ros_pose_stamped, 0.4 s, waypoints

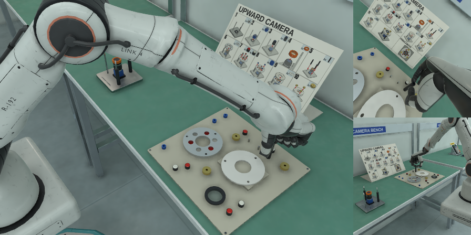R 702 -293 50, 3 3 -100, 99 10 3, 5, tips 24 48 155, 25 86 157, 9 62 105, -14 57 94, -30 55 84. Camera 101 -565 720, 48 56 -68, 76 -65 0
pose: {position: {x: 0.7022, y: -0.2928, z: 0.0498}, orientation: {x: -0.671, y: -0.741, z: -0.022, w: 0.001}}
gripper: {position: 0.0054}
thumb: {thumb_x: 0.0240, thumb_y: 0.0475, thumb_z: 0.1547}
index: {index_x: 0.0250, index_y: 0.0864, index_z: 0.1565}
middle: {middle_x: 0.0091, middle_y: 0.0620, middle_z: 0.1054}
ring: {ring_x: -0.0140, ring_y: 0.0571, ring_z: 0.0938}
little: {little_x: -0.0300, little_y: 0.0554, little_z: 0.0845}

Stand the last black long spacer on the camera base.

pose: {position: {x: 0.7020, y: -0.2925, z: 0.0499}, orientation: {x: -0.670, y: -0.742, z: -0.022, w: 0.001}}
gripper: {position: 0.0002}
thumb: {thumb_x: 0.0240, thumb_y: 0.0517, thumb_z: 0.1548}
index: {index_x: 0.0253, index_y: 0.0787, index_z: 0.1568}
middle: {middle_x: 0.0087, middle_y: 0.0619, middle_z: 0.1053}
ring: {ring_x: -0.0141, ring_y: 0.0572, ring_z: 0.0935}
little: {little_x: -0.0296, little_y: 0.0553, little_z: 0.0846}
